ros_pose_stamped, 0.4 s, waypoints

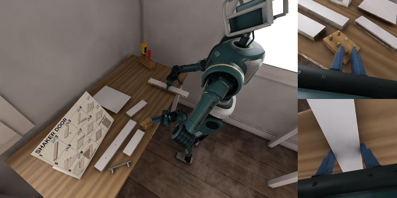R 395 -46 838, 21 -1 -98, -1 100 -1, 57. L 337 332 849, 81 31 -49, 35 -93 0, 17. Base. Camera 106 840 1719, 31 -58 -75, -87 -50 2
right_pose: {position: {x: 0.3946, y: -0.0456, z: 0.8383}, orientation: {x: -0.005, y: 0.994, z: -0.004, w: 0.105}}
right_gripper: {position: 0.0567}
left_pose: {position: {x: 0.3372, y: 0.3315, z: 0.8487}, orientation: {x: -0.850, y: -0.156, z: -0.495, w: 0.090}}
left_gripper: {position: 0.0171}
base: {forward: 0.0000, left: 0.0000, turn_left: 0.000}

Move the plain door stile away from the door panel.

right_pose: {position: {x: 0.3939, y: -0.0449, z: 0.8149}, orientation: {x: -0.005, y: 0.994, z: -0.002, w: 0.106}}
right_gripper: {position: 0.0468}
left_pose: {position: {x: 0.3443, y: 0.3342, z: 0.8382}, orientation: {x: -0.851, y: -0.153, z: -0.495, w: 0.086}}
base: {forward: 0.0000, left: -0.0001, turn_left: 0.000}
